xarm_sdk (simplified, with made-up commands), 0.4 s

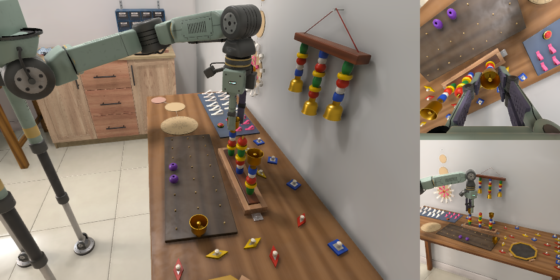R 757 -160 142, 0 0 -100, 52 85 0, 33. Base. Camera 564 -737 468, 18 82 -54, 98 -21 1
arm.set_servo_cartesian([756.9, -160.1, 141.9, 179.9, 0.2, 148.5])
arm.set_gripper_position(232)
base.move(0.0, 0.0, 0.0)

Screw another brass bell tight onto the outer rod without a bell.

arm.set_servo_cartesian([756.7, -160.0, 141.9, 179.8, 0.2, 153.2])
arm.set_gripper_position(338)
base.move(-0.1, -0.2, 0.0)
